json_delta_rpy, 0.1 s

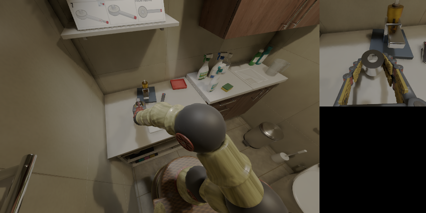R 613 224 73, 82 3 -56, 4 -100 0, 56. Base. Camera 49 178 752, 60 -13 -79, -21 -98 0

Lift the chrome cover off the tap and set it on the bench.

{"arm": {"position": {"x": 0.1, "y": -0.8, "z": -9.2}, "grip": 0.34}}
